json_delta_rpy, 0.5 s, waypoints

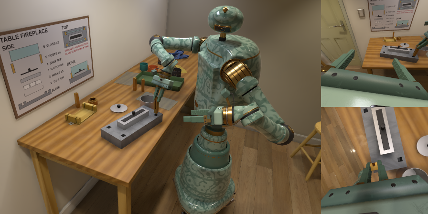R 399 46 158, 32 32 -89, 70 -71 0, 18. L 328 451 301, 87 -42 -26, -49 -82 -29, 110. Base. Camera 571 1169 761, -15 -85 -50, -99 14 6

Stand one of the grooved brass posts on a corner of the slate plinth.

{"right": {"position": {"x": 0.4, "y": 0.0, "z": -8.4}, "rotation": {"roll": 0.7, "pitch": 0.2, "yaw": 0.0}, "grip": 0.09}, "left": {"position": {"x": -0.6, "y": 0.1, "z": 0.2}, "rotation": {"roll": 0.0, "pitch": -0.1, "yaw": 0.0}}, "base": {"forward": -0.1, "left": -0.1, "turn_left": 0.0}}
